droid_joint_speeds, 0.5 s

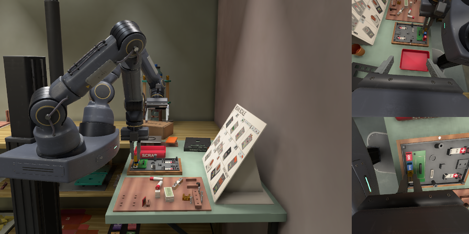R joints -28 57 25 119 -61 41 2, 264 64 53, 0 0 -100, 98 20 0, 13. L joints 29 16 -25 118 31 66 -151, 296 317 159, 14 -69 -71, -98 -20 0, 90. Torso joints 569. Base. Camera 616 -1023 443, -16 97 -19, 99 17 1

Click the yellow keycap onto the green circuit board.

[-0.03, 0.08, -0.07, -0.02, -0.08, -0.07, 0.05, 1.00, 0.00, 0.00, 0.00, 0.00, 0.00, 0.00, 0.00, 0.18, 0.000, 0.000, 0.000, 0.000]
